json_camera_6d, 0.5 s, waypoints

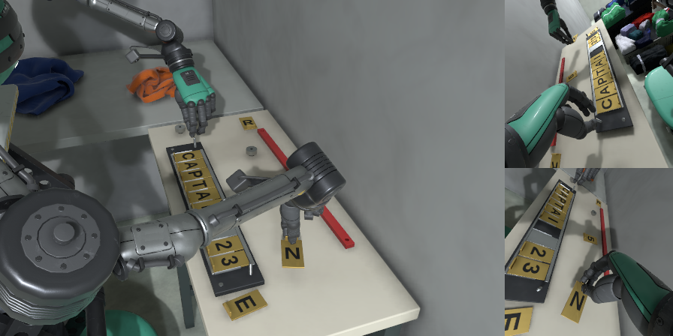R 68 112 790, 1 84 55, -1 -55 84, 0, tips 15 40 124, 24 53 125, 7 53 125, -10 41 56, -22 41 51. L -141 -93 1088, 1 83 55, -55 -46 70, 11, tips 14 -34 124, 23 -60 125, 6 -60 125, -10 -41 66, -21 -39 59. Camera 608, 0 -82 -57
{"right": {"position": [0.068, 0.112, 0.790], "rotation": [-1.000, 0.012, 0.000, -0.006, -0.547, 0.837], "gripper": 0.000, "thumb": [0.015, 0.040, 0.124], "index": [0.024, 0.053, 0.125], "middle": [0.007, 0.053, 0.125], "ring": [-0.010, 0.041, 0.056], "little": [-0.022, 0.041, 0.051]}, "left": {"position": [-0.141, -0.093, 1.088], "rotation": [-0.833, 0.317, -0.454, -0.553, -0.456, 0.697], "gripper": 0.011, "thumb": [0.014, -0.034, 0.124], "index": [0.023, -0.060, 0.125], "middle": [0.006, -0.060, 0.125], "ring": [-0.010, -0.041, 0.066], "little": [-0.021, -0.039, 0.059]}}

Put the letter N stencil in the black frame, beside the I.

{"right": {"position": [-0.016, 0.088, 0.825], "rotation": [-0.607, 0.457, -0.650, -0.794, -0.307, 0.525], "gripper": 0.000, "thumb": [0.017, 0.057, 0.117], "index": [0.022, 0.046, 0.122], "middle": [0.005, 0.045, 0.121], "ring": [-0.010, 0.043, 0.056], "little": [-0.021, 0.042, 0.051]}, "left": {"position": [-0.141, -0.093, 1.088], "rotation": [-0.833, 0.317, -0.454, -0.553, -0.455, 0.698], "gripper": 0.010, "thumb": [0.015, -0.035, 0.124], "index": [0.023, -0.060, 0.125], "middle": [0.006, -0.059, 0.125], "ring": [-0.010, -0.041, 0.065], "little": [-0.022, -0.039, 0.059]}}
